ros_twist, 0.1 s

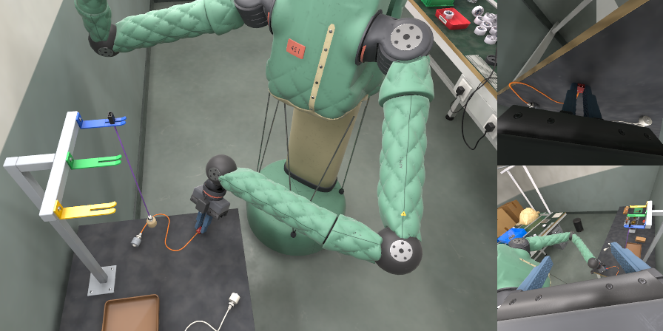R 478 -312 675, 23 90 -37, 96 -27 -5, 110. L 661 -52 16, 50 -4 -87, 9 100 0, 13. Camera 1039 358 978, -53 -34 -77, -56 83 1

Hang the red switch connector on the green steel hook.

right_twist: {linear: {x: 0.000, y: 0.000, z: 0.000}, angular: {x: 0.00, y: 0.00, z: 0.00}}
right_gripper: {position: 0.110}
left_twist: {linear: {x: 0.001, y: -0.016, z: 0.075}, angular: {x: -0.18, y: 0.11, z: 0.16}}
left_gripper: {position: 0.000}
